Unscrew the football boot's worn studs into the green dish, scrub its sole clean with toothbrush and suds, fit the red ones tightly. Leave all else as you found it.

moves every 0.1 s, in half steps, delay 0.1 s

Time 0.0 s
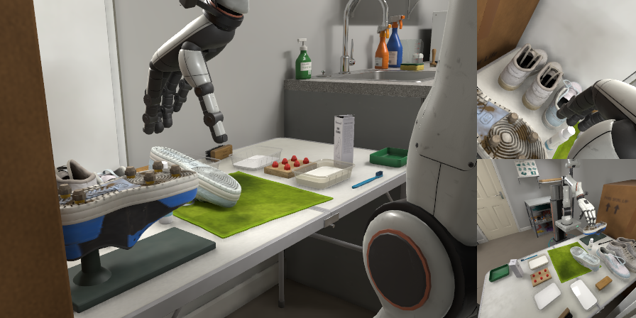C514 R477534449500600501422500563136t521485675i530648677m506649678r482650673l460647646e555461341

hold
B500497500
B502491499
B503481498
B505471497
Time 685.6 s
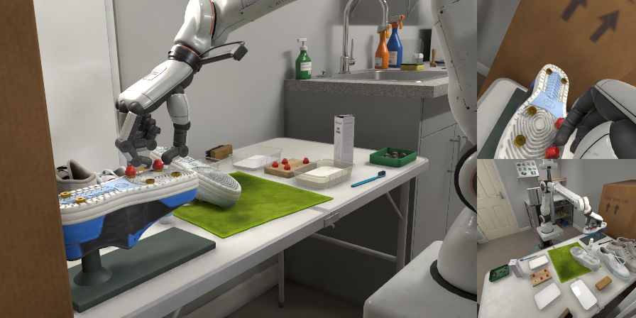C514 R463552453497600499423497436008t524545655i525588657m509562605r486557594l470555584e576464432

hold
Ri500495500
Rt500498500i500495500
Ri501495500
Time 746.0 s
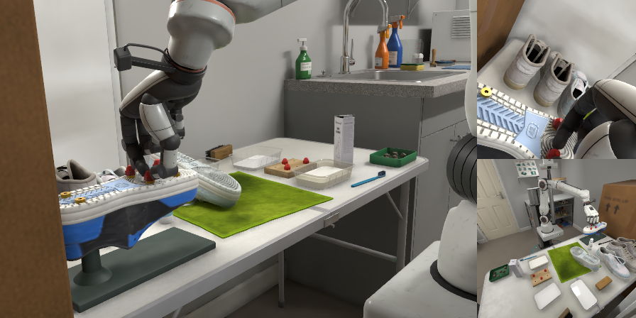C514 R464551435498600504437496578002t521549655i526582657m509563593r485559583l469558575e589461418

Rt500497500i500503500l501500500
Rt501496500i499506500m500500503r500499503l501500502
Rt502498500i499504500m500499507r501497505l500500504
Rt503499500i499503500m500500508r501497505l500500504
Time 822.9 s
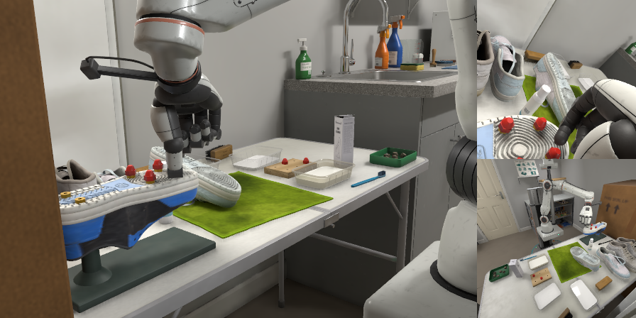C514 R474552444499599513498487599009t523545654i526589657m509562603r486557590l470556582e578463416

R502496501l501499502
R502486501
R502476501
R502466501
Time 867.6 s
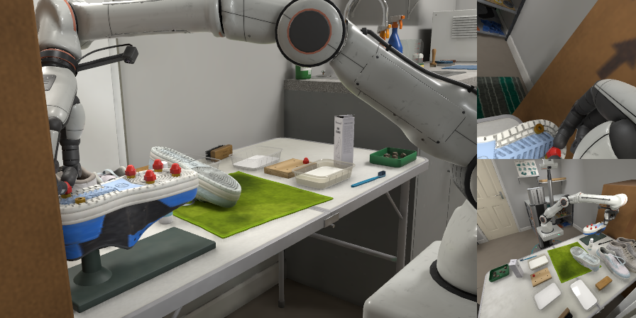C514 R433552419500600497496497400002t524549654i526582656m509562602r486558591l470556582e530495433

R502498504500542500500m500500496r500500496l500501497
R502498504501560503500m500500496r500501496l500501497
R502498504501570503500
R505498503501576503500r500501498
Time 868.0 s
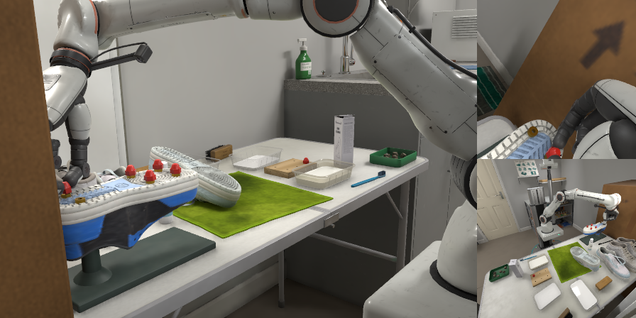C514 R433552419500600498463498407002t524549654i526582657m509562597r486558586l470557578e539485432

R505498503501578503500t501503499r500501500
R505498503502572504500m500500501
R505498503502568504500l501500501
R505500503502562504500
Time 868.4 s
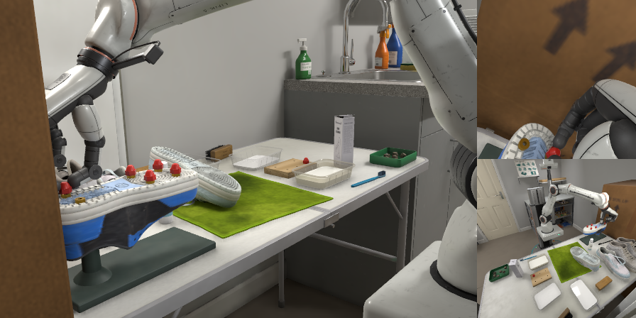C514 R433552420499600498419498441002t525549654i526582657m509562597r486559586l470557578e556472427

R506500501502556504500
R504498500503548502500
R504500500502544501500
R504500500502542501500
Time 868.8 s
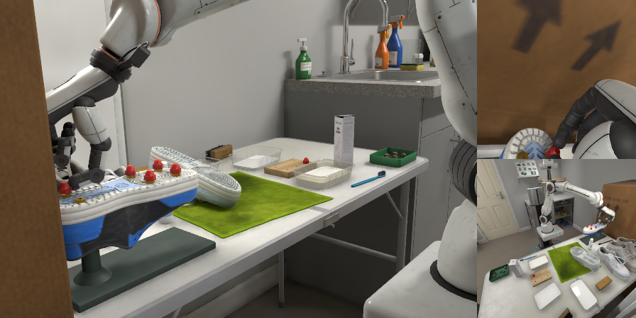C514 R433551420497600499402497482001t525549654i526582657m509562597r486559586l470557578e567466422

R504500500503540502500
R504500500503538502500
R503500499502540501500
R504500500501542498500
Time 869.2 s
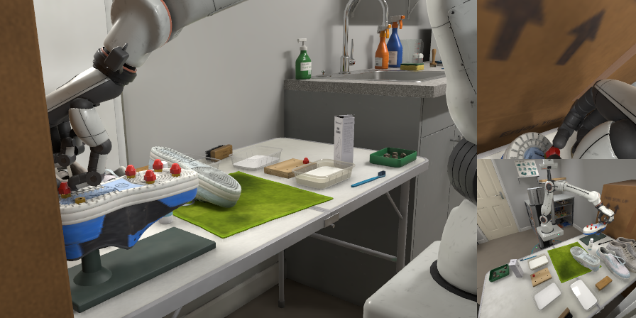C514 R434551420496600500400496509001t525549654i526582657m509562597r486559586l470557578e570465420

R504500500503544499500
R504500500503546499500
R503500499503546499500
R502500501502532501500
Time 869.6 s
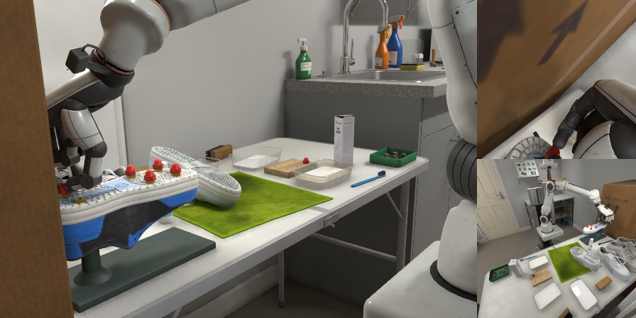C514 R434551420497600501409496541001t525549654i526582657m509562597r486559586l470557578e570465418

hold
R502500501
hold
Rt500503499i500497498
Rt500501500i500499500
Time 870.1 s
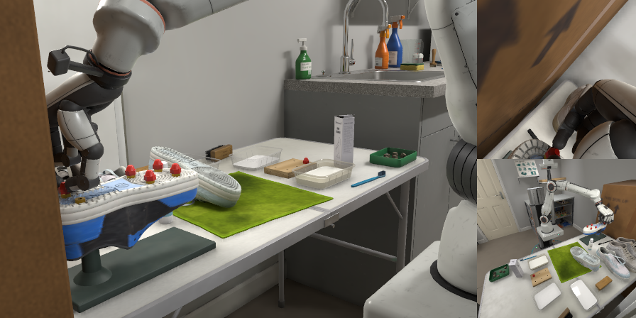C514 R434551420496600502413496550002t525549654i526581657m509562597r486559586l470557578e568466416

R502498501t500499500i500501500
R502494501500484500500
R502492501498466499500t500498500i500502500
R502490501498456499500t500497500i500503500
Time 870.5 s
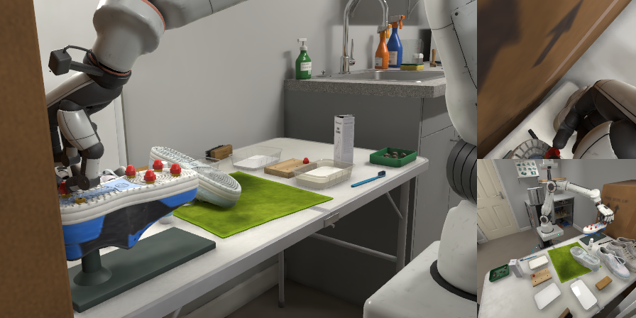C514 R434551420497600502409496542003t525548654i526582657m509562597r486559586l470557578e569465417

R500490500500454500500t500497500i499506500m500500503r500500503l500499502
R499492502499456502500t500499500m500500506l500498504
R499494502499460502500m500500506r499500503
R499496502499460502500r499500503l500500503
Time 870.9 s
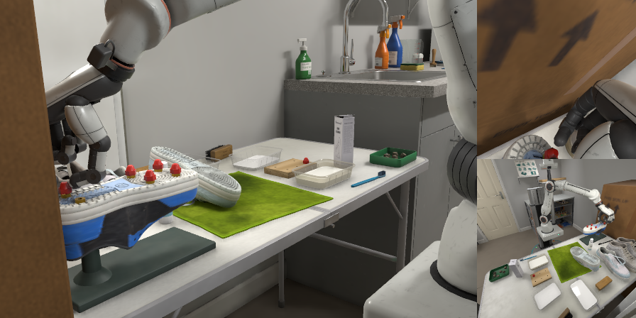C514 R434550420497600502401497514008t525545654i525588657m509562600r486558589l470556580e570465419

R500496500497460501500m499500503r500500503l500500503
R500496500497460501500
R500496500497458501500r500499502
R500498500497454501500l501500500
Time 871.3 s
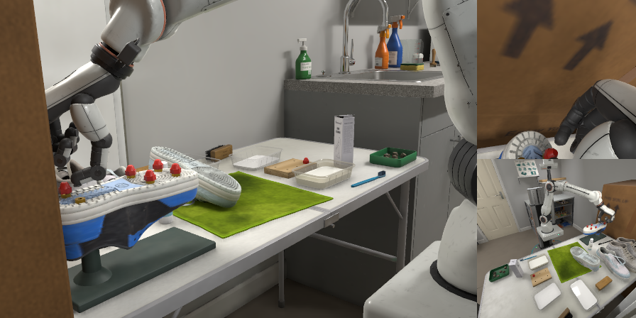C514 R433550420497600502401497484008t525546654i525589657m509562605r486559592l469555584e568466422

R500496500497450501500r500499501
R500496500497446501500
R500496500496440500500
R499498497497434498500
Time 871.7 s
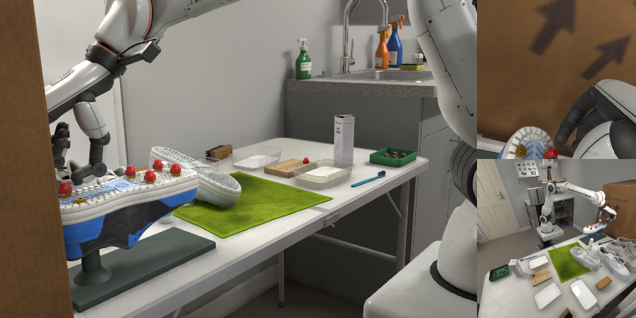C514 R433550420497600500417497445008t525546654i525589657m508562605r486557594l470555584e559470426

R498498499498428499500
R501502498498424499500
R501506498497422498500
R501506498497428498500
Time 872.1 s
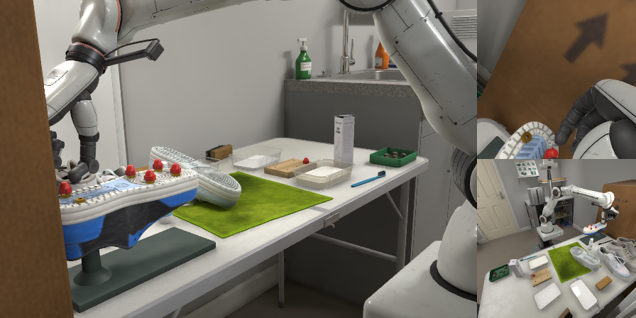C514 R433550419497600499451498413008t525546654i525589657m508562605r486557594l470555584e547478430

R501506498498440496500
R502502497498462496500
hold
hold
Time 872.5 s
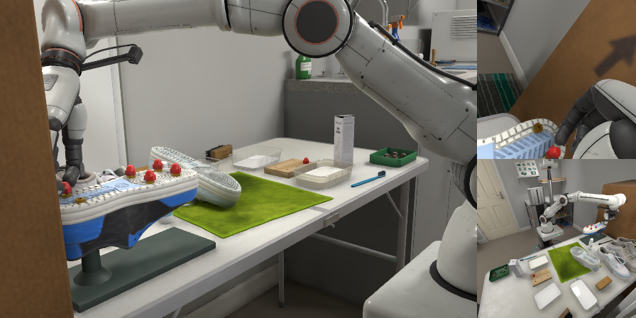C514 R433552419499600497494497400008t525546654i525589657m508562605r486557594l470555584e531494433

hold
Rt500501501i500498500
Rt499504500i500495500
Ri500495500
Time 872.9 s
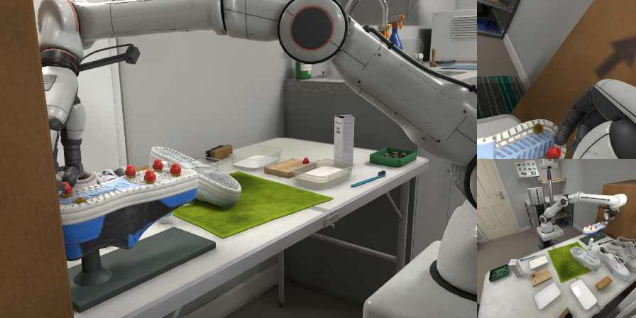C514 R433552419500600497494497400008t525546655i525588657m508562605r486557594l470555584e531494433

Rt500504500i501494500
Rt501498500i501494500
Ri500494500
Rt500502499i500497498r500500499
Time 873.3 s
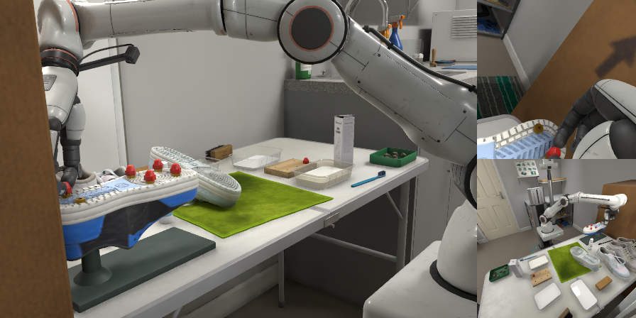C514 R433552419500600497494497400002t524549655i526583658m508562605r486557594l470555584e531494433

R503498502t500504499i500497497m500500497r500500497l500500497
Rt500506498i501496497m500500496r500500496
R503498502502518501500i501495498m500500495r500500496l501501497
R502498501502542501500m500500496r500501497l501501497
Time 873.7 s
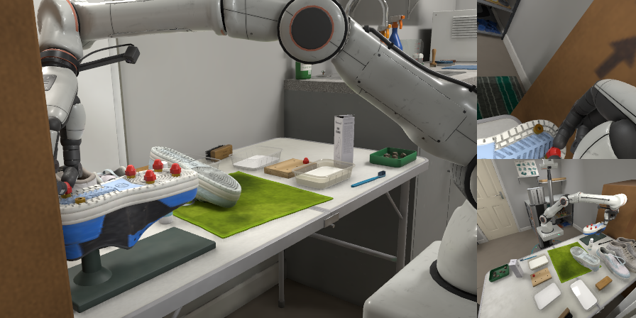C514 R433552419500600497492497400002t524549654i526582657m509562602r486557590l470556582e533492433

R502498504499560502500r500501497
R502498504499570502500t501504499m500500498
R503498502501578503500l500500499
R503498502502576504500i501494497m500500498r499501498l500501498
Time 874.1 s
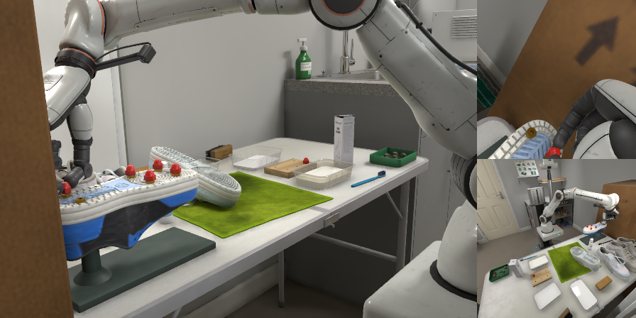C514 R433552419500600497448498415001t525549654i526582657m509562598r486558587l470557579e548477430

R505498503502572504500
R505498503502566504500
R504498500502560504500
R504500500502554504500m500501499r500501499
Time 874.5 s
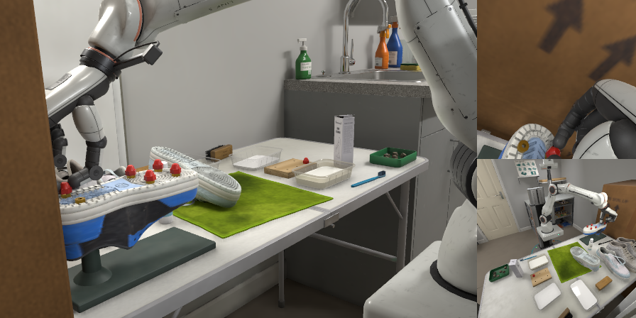C514 R433552420498600499415498448001t525549654i526582657m509562597r486559586l469558577e560470426

R504498500501550503500i501495498
R504500500502546501500r500500501
R504500500503542502500m500499501l501499501
R503498499503538502500
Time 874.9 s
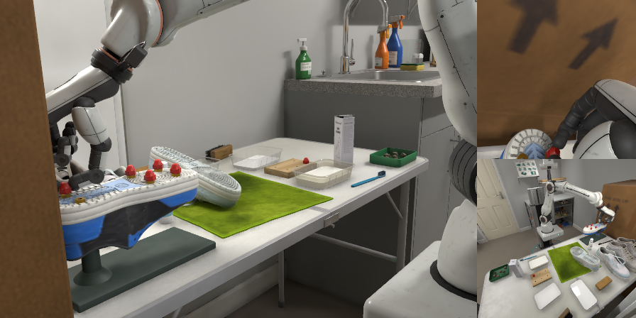C514 R433552420497600499401497483002t525549654i526582657m509563596r486559585l469558577e567466422

R503500499502538501500
R503500499502538501500
R504500500503540499500
R504500500503544499500
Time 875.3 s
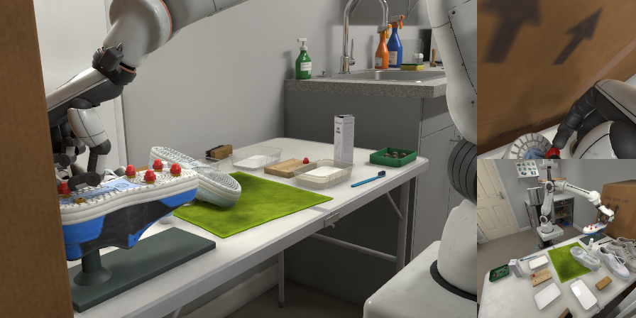C514 R433551420496600500401496513001t525549655i526581657m509562597r486559586l470557578e570465420

R503500499503546499500
R503500499502546501500
R503500499502530501500
R502500501501512498500
